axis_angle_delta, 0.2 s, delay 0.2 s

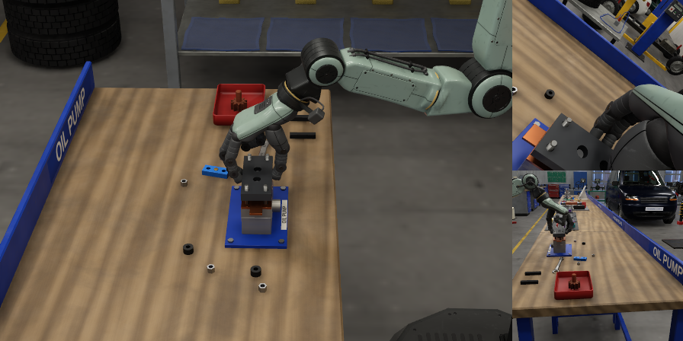R 557 112 929, 0 0 -100, 100 1 0, 53, tips 19 19 148, 31 91 150, 8 92 150, -14 51 68. Base. Camera 471 1494 1859, 5 -83 -56, -100 -5 -2

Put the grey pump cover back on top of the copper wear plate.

position: 0.0 0.0 -1.4; rotation: 0.49 -0.87 0.04 0.1; gripper: 3.9; thumb: 0.1 1.5 -0.2; index: 0.0 -0.7 -0.1; middle: 0.0 -0.7 -0.1; ring: 0.0 0.0 0.0
base: 0.0 0.0 0.0
